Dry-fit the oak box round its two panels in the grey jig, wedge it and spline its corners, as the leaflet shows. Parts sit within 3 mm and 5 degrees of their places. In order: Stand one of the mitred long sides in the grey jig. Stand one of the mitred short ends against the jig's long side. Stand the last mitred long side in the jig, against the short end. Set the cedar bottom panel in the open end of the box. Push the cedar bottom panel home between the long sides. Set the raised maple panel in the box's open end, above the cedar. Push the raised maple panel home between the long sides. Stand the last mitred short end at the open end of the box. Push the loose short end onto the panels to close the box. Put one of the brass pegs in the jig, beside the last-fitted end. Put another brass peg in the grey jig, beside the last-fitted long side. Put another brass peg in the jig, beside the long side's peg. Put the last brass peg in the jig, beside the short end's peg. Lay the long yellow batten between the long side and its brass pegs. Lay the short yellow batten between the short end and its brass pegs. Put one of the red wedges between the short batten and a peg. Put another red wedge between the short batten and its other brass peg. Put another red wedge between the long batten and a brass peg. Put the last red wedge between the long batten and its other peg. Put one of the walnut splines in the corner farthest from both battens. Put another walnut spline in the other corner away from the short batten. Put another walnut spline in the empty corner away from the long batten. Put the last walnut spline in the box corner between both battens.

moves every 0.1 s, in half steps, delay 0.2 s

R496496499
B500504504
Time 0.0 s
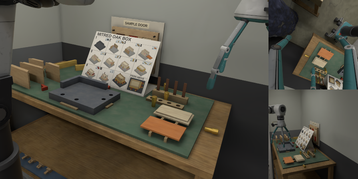C523 R570538376500600500413500549175t500404700i583548700m417548700e542477290

B500514514
B500528526
B500542538
B500552548
B500558555
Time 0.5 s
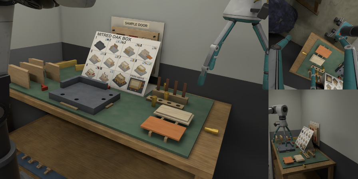C523 R564539387499600500411499545175t500404700i583548700m417548700e540477298

R488494504 B499561557
B499559557
B499554553
B500546546
B500537537
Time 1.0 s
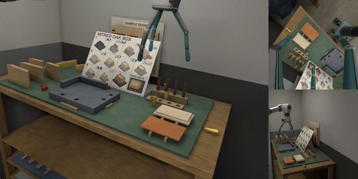C523 R523537433500600500403501525175t500404700i583548700m417548700e522478339

B500525525
B500511512
hold
hold
hold
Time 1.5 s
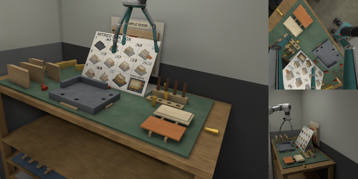C523 R503537451501600500401501515175t500404700i583548700m417548700e508477359

hold
hold
hold
hold
hold
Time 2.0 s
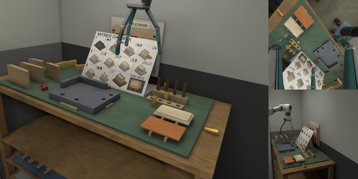C523 R505538450500600500401500515175t500404700i583548700m417548700e509477359

hold
hold
B500500500
R492500504500498500500
R485504514501494503500
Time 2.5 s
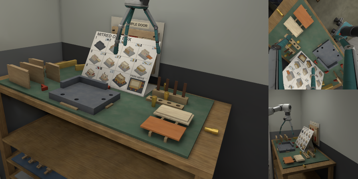C523 R505538451500600500401500515175t500404700i583548700m417548700e509477360

R475512530503488503500
R466522545504480506500
R452530562506472508500
R436536577508466509500
R418540591509460511500
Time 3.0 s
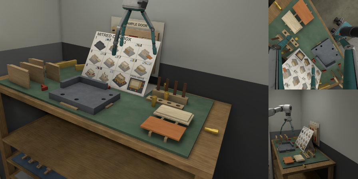C523 R501540456498600501400498508175t500404700i583548700m417548700e509479363

R404542602509454511500
R386542611511448512500e503546609
R370542616513442511500e494538623
R354538619514438509500e486534628
R339534618516434508500e476530638
